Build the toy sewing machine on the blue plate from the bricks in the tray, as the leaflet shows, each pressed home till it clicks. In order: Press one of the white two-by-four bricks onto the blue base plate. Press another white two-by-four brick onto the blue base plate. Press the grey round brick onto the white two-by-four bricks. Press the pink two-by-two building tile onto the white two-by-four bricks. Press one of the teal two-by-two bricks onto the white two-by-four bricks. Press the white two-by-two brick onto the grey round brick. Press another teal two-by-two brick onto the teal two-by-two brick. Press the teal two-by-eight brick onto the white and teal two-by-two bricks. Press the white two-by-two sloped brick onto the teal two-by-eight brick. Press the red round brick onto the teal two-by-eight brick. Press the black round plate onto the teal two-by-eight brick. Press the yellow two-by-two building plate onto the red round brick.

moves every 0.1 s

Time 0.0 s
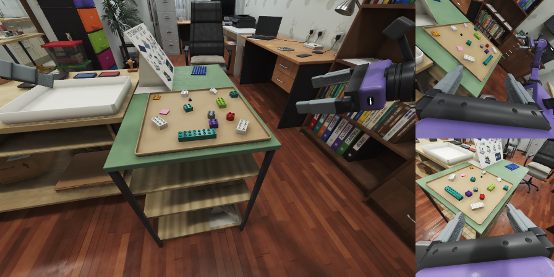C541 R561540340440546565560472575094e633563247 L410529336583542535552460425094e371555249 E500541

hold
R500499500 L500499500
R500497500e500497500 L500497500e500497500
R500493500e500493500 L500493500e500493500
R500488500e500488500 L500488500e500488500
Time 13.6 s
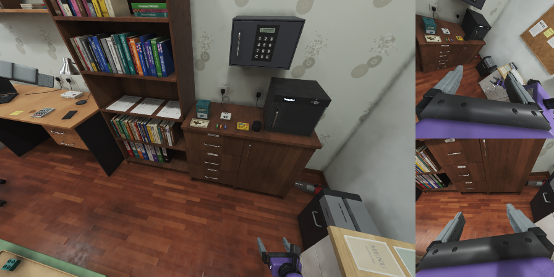C541 R566682302501557582600500499094e612614197 L410529336583542535552460425094e371555249 E500541

B568500500
B565500501
B561500501
B555500500
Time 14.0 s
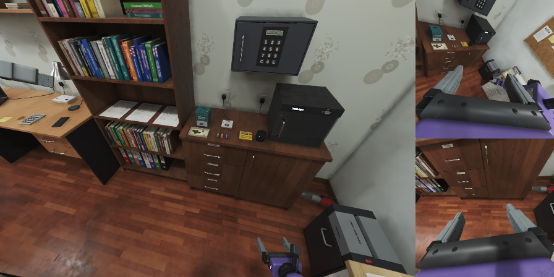C541 R566682301501558582600500499094e612614196 L411530336583542535552460425094e371555248 E500541

B548500500
B540500500
B532500501
B522500500
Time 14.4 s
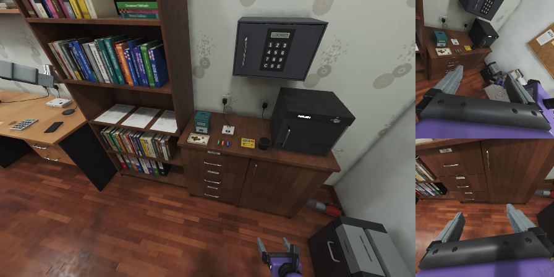C541 R566682301501558582600500499094e612614196 L411530336584542535552460425094e371555248 E500541

B512500500
B505500501
B504500506
B508500514
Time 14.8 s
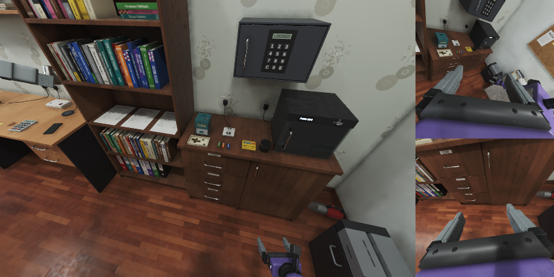C541 R566682302501557582600500499094e612614197 L411529336584542535552460425094e371555249 E500541

B514500523
L499502504 B519501530
R499501503 B524501537
L498500500 B528501543
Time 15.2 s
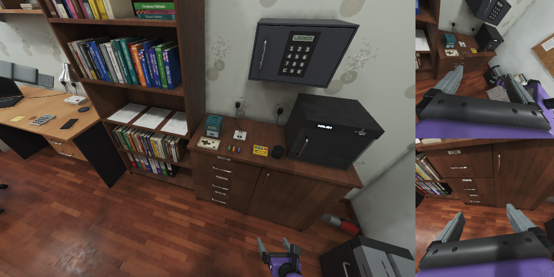C541 R566682302501557582600500499094e612614197 L410530336583542535552460425094e371555249 E500541

B533501550
B537502557
B540502563
B543503567
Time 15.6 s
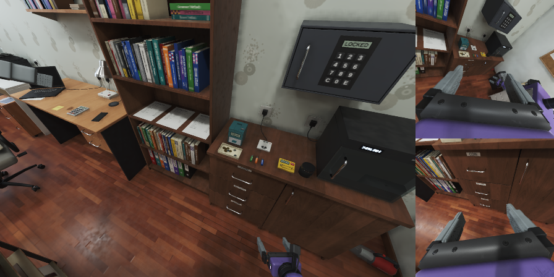C541 R566682302501557582600500499094e612614197 L410529336583542535552460425094e371555249 E500541

B546503571
B549504575
L499501500 B551504578
R499500501 B552504580
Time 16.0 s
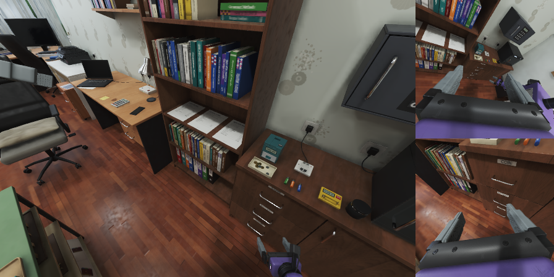C541 R566682302501557582600500499094e612614197 L410529336583542535552460425094e371555249 E500541

L498501500 B553504581
B554504583
B555504583
B554504582
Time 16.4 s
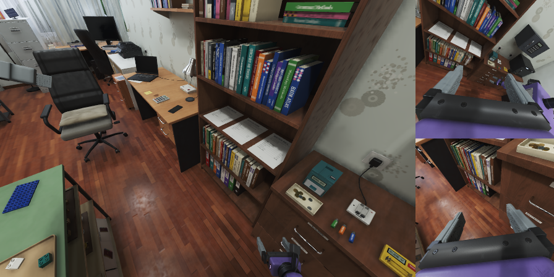C541 R566682302501557582600500499094e612614197 L410529336583542535552460425094e371555249 E500541

B553504582
B551504580
B550504577
B548504572
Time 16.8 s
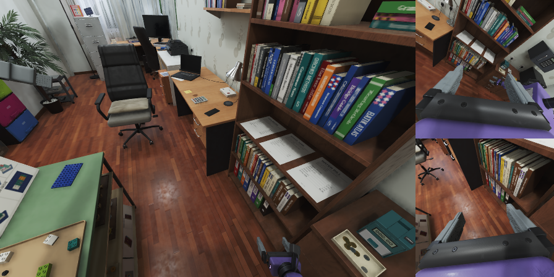C541 R566682302501557582600500499094e612614197 L410529336583542535552460425094e371555248 E500541

L500500500 B545504568
B541503563
R500499499 B538503557
B535503552
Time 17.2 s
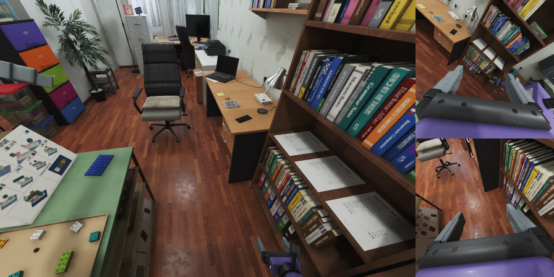C541 R566682302501558582600500499094e612614197 L410530336584542535552460425094e371555248 E500541

B531502546
B526502537
L501499499 B521502531
R501500498 B516501525
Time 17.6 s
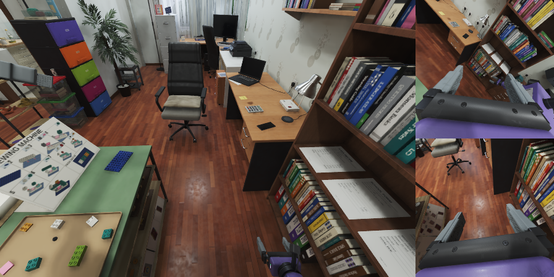C541 R566682302501558582600500499094e612614196 L410530336584542535552460425094e371555248 E500541

L502499498 B511501517
L502499499 B507501510
R501499499 B504501505
B507501502
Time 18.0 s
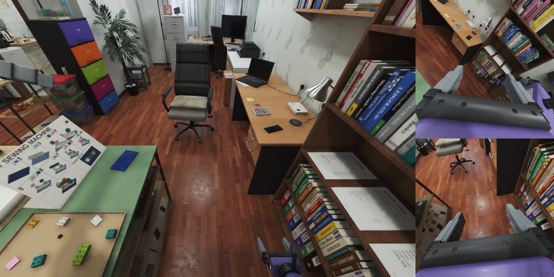C541 R566682302501557582600500499094e612614197 L410529336584542535552460425094e371555249 E500541

B514501502
B524501500
B533501496
R500502503 B542501493
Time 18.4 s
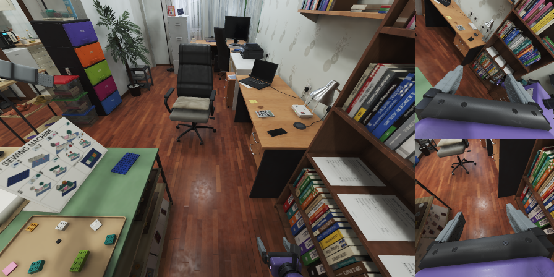C541 R566682302501557582600500499094e612614198 L410529336583542536552460425094e371555250 E500541

B549500492
B555500491
B560499492
B565499493
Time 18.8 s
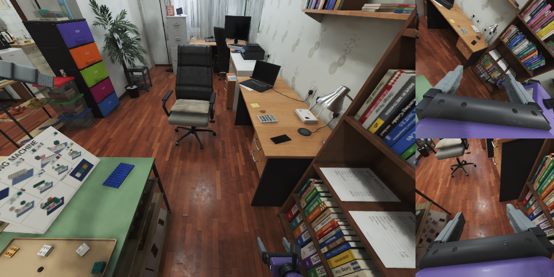C541 R566682302501557582600500499094e612614197 L410529336583542535552460425094e371555249 E500541

B568499494
B570499496
B570499496
B569499497
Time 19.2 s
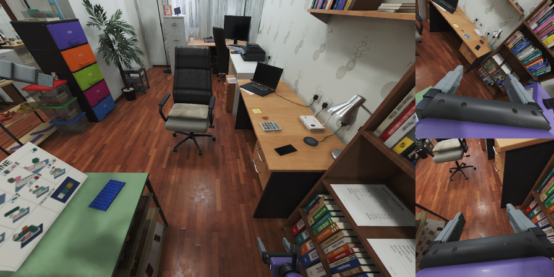C541 R566682301501557582600500499094e612614197 L410529336583542535552460425094e371555249 E500541

B567498497
B565498498
B560499500
B555499502
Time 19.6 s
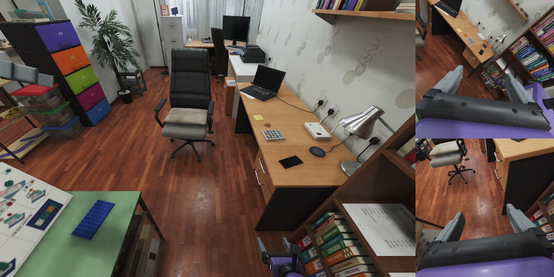C541 R566682301501558582600500499094e612614196 L410530336583542535552460425094e371555248 E500541

B548499501
B541499501
B533499502
B524499502
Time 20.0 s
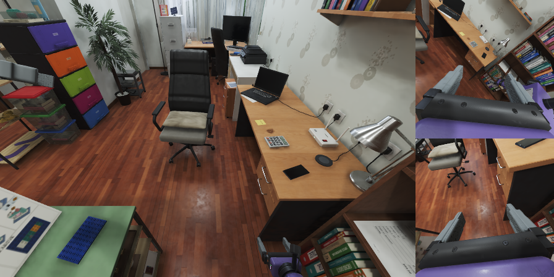C541 R566682301501558582600500499094e612614196 L410530336584542535552460425094e371555248 E500541

B515499502
hold
B501499505
B499499512
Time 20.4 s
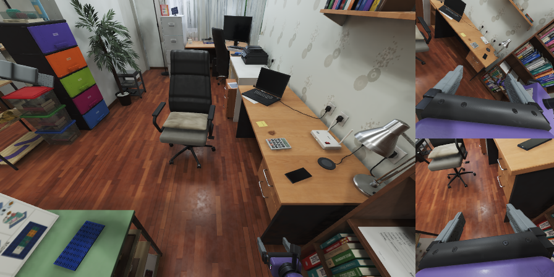C541 R566682301501557582600500499094e612614197 L410530336584542535552460425094e371555249 E500541

B500499521
B500499529
L499501501 B500499537
B500499545
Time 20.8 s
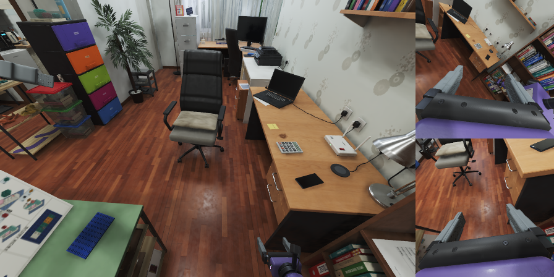C541 R566682301501557582600500499094e612614196 L410530336583542535552460425094e371555248 E500541

R499499499 B500499552
R499499500 L499499498 B500499559
B500499565
L499500500 B500499570
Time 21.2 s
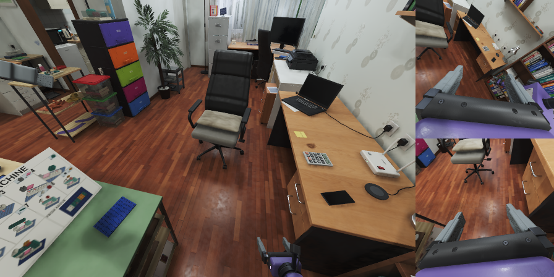C541 R566682302501557582600500499094e612614197 L410529336583542535552460425094e371555249 E500541

B500499574
B500499578
B501499581
B501499582
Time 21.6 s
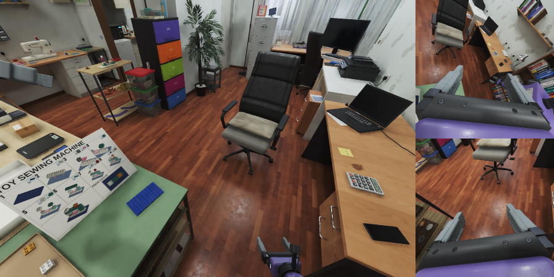C541 R566682302501557582600500499094e612614197 L410529336584542535552460425094e371555249 E500541

L500500500 B500499583
B500499583
B501499582
B501499580
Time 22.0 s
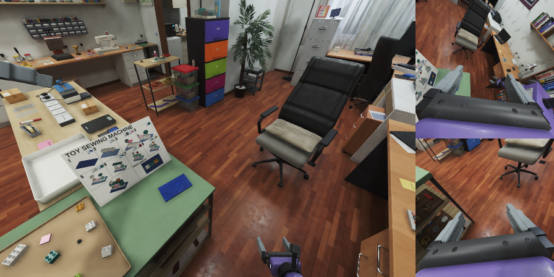C541 R566682302501557582600500499094e612614197 L410529336584542535552460425094e371555249 E500541

B501499578
B501499573
B501499569
B500499564
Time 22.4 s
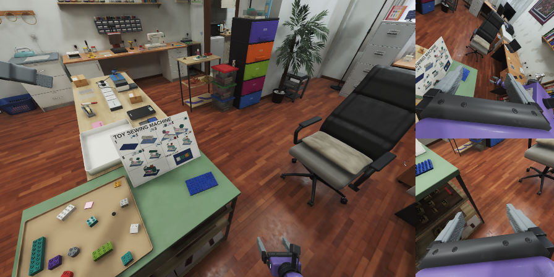C541 R566682302501557582600500499094e612614197 L410530336584542535552460425094e371555249 E500541

B501499558
B501498550
L502500501 B501498543
B501498536
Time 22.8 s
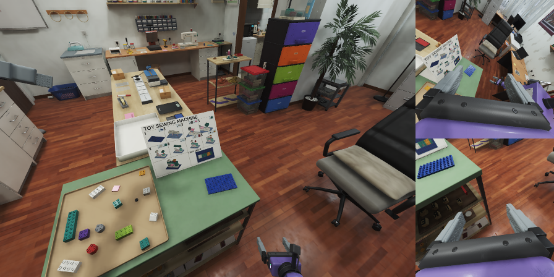C541 R566682302501557582600500499094e612614197 L410530336584542535552460425094e371555249 E500541

B501498528
R501500499 B500498520
L501500501 B500498510
R501500499
